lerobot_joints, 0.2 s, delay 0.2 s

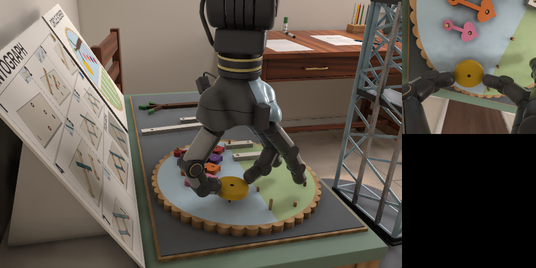R joints -21 81 21 74 -39 34 -131, 677 424 814, -2 0 -100, -98 -18 2, 43, tips 0 -35 158, 30 108 169, 0 31 160, -30 108 169. Torso joints 778. Camera 882 869 1123, -29 -86 -42, -95 31 2
{"j1.pos": -21.3, "j2.pos": 80.6, "j3.pos": 21.0, "j4.pos": 73.8, "j5.pos": -39.3, "j6.pos": 33.6, "j7.pos": -130.9, "grip.pos": 28, "thumb_x.pos": 0.0, "thumb_y.pos": -34.6, "thumb_z.pos": 158.3, "index_x.pos": 30.3, "index_y.pos": 107.7, "index_z.pos": 168.9, "middle_x.pos": 0.0, "middle_y.pos": 31.4, "middle_z.pos": 160.2, "ring_x.pos": -30.3, "ring_y.pos": 108.2, "ring_z.pos": 169.1, "t1.pos": 777.5}

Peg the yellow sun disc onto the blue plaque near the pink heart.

{"j1.pos": -21.4, "j2.pos": 81.7, "j3.pos": 20.9, "j4.pos": 72.8, "j5.pos": -39.4, "j6.pos": 33.4, "j7.pos": -131.0, "grip.pos": 18, "thumb_x.pos": 0.0, "thumb_y.pos": -32.1, "thumb_z.pos": 157.8, "index_x.pos": 30.3, "index_y.pos": 107.8, "index_z.pos": 168.9, "middle_x.pos": 0.0, "middle_y.pos": 26.4, "middle_z.pos": 158.3, "ring_x.pos": -30.3, "ring_y.pos": 107.9, "ring_z.pos": 169.3, "t1.pos": 777.5}
